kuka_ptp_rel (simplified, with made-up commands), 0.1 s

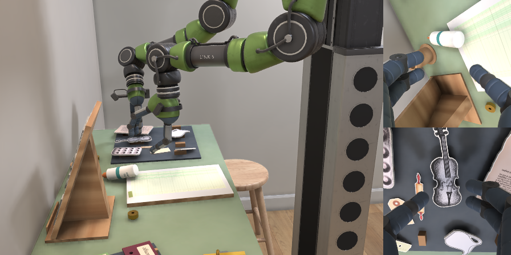R joints 28 9 62 33 -94 53, 436 -341 69, 0 0 -100, 7 -100 0, 44, tips 0 -31 145, 12 30 147, -12 30 147. L joints -39 -3 87 -5 -92 6, 425 -26 138, 50 -24 -83, -66 51 -55, 56, tips 0 37 146, 12 -36 147, -12 -36 146. Torso joints 845. Base. Camera 447 1049 540, -13 -93 -33, -99 15 -2

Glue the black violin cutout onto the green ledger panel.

R: GRIP(44.4)
L: PTP_REL {A1 1.17, A2 -0.47, A3 -0.44, A4 4.08, A5 2.86, A6 4.07}
